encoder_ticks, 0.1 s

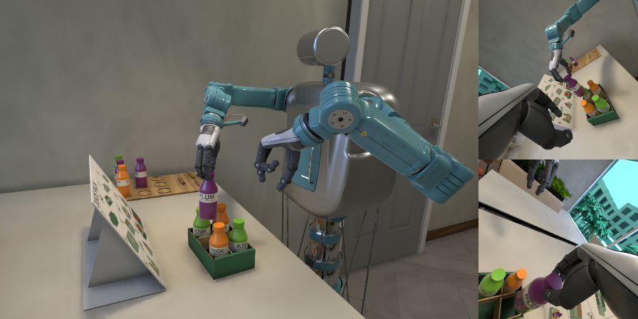R joints 100 7 -91 85 75 -51 31, 501 124 1112, 6 8 -99, 59 80 10, 24, tips 15 24 124, 21 65 126, 4 61 125. L joints 39 71 -6 98 111 -86 -40, 431 378 1170, 10 -17 -98, -49 85 -20, 17, tips 15 -24 124, 15 -70 125, 6 -43 74. Torso joints 370. Base. Camera 738 991 1408, -34 -90 -27, -94 35 2
3180,2133,1007,3012,2896,1469,2399,24,15,24,124,21,65,126,4,61,125,2495,2852,1983,3159,3307,1070,1589,17,15,-24,124,15,-70,125,6,-43,74,370,0,0,2048

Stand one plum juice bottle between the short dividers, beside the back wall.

3155,2112,994,2996,2867,1488,2401,9,17,43,119,20,52,122,4,55,123,2493,2852,1985,3160,3308,1071,1588,17,15,-24,124,15,-70,125,6,-44,74,371,0,0,2048
